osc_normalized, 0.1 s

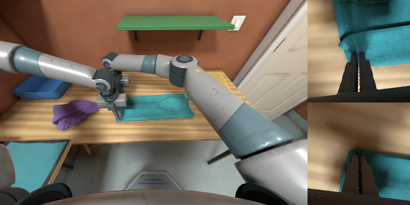R 605 207 16, 0 1 -100, 8 -100 -1, 3. L 458 198 16, 0 1 -100, 8 -100 -1, 4. Base. Head 0 49. Camera 132 2 519, 66 0 -75, 0 -100 0

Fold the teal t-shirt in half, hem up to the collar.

[0.000, 0.000, 0.000, 0.000, 0.000, 0.000, 0.91, 0.000, 0.000, 0.000, 0.000, 0.000, 0.000, 0.90, 0.000, 0.000, 0.000, 0.000, 0.000]
